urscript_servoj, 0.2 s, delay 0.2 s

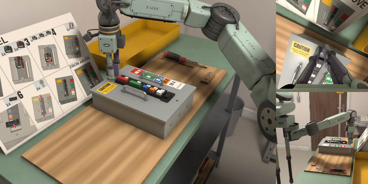R joints 47 110 -80 85 -71 101 21, 764 -10 105, 0 0 -100, 37 -93 0, 13. Torso joints 582. Base. Camera 300 608 548, 42 -71 -56, -86 -50 0
servoj([0.8145, 1.9180, -1.3906, 1.4856, -1.2308, 1.7700, 0.3585])
rq_move(228)
set_torso([0.582])
set_base([0.000, 0.000, 0.0000])

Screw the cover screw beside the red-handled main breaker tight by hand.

servoj([0.8067, 1.8628, -1.3289, 1.5046, -1.2857, 1.8205, -0.3509])
rq_move(237)
